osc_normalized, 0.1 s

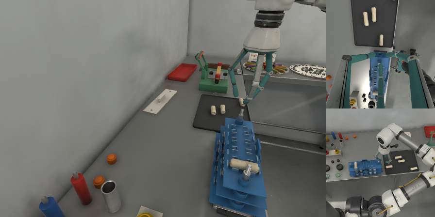R 442 -271 170, 3 -4 -100, -93 37 -4, 38, tips 0 -25 200, 22 13 200, -22 13 199. Base. Camera 488 263 414, 35 -78 -52, -92 -40 -2

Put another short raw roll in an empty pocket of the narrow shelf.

[0.003, -0.051, -0.073, 0.004, 0.017, 0.112, 0.56, 0.000, 0.000, 0.000, 0.000, 0.000, 0.000, 0.000, 0.000, 0.000, 0.000, 0.000, 0.000]
